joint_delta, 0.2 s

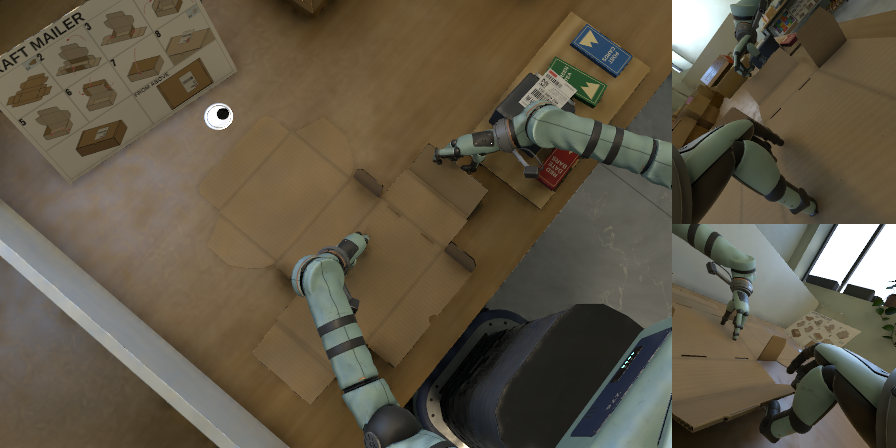R joints 18 42 -19 91 100 -45 -22, 501 -211 57, 13 47 -87, 77 51 39, 27, tips 14 12 90, 13 68 91, 6 36 62. L joints 50 14 -29 55 89 -81 -41, 539 41 13, 0 0 -100, -8 100 0, 52, tips 13 5 104, 13 -83 105, 5 -36 63. Torso joints 256. Base. Camera 413 255 1422, 13 -17 -98, -77 -64 0

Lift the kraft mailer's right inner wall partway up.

R537519464560419477584499t503500499i500500500m500500500 L499496499489496506492485t501493501i500503501m500500500 B500500500
